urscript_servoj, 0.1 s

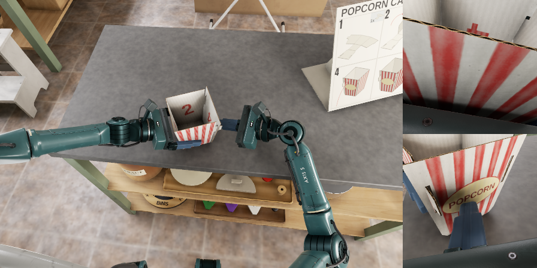R joints 33 45 -14 95 -70 66 -63, 530 -199 907, 35 90 -26, 93 -31 18, 0. L joints 109 14 -128 88 -125 -17 52, 531 -125 892, 22 -91 -35, -97 -24 1, 100. Torso joints 242. Base. Camera 121 -170 1556, 50 2 -86, -3 -100 -4
servoj([0.5822, 0.7848, -0.2525, 1.6600, -1.2230, 1.1571, -1.1029]) # right
rq_move(255) # right
servoj([1.9107, 0.2391, -2.2277, 1.5298, -2.1850, -0.2922, 0.9151]) # left
rq_move(23) # left
set_torso([0.242])
set_base([0.000, 0.000, 0.0000])

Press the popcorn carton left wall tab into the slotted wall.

servoj([0.5809, 0.7809, -0.2587, 1.6692, -1.2304, 1.1491, -1.0955]) # right
rq_move(246) # right
servoj([1.9106, 0.2380, -2.2278, 1.5288, -2.1843, -0.2927, 0.9169]) # left
rq_move(31) # left
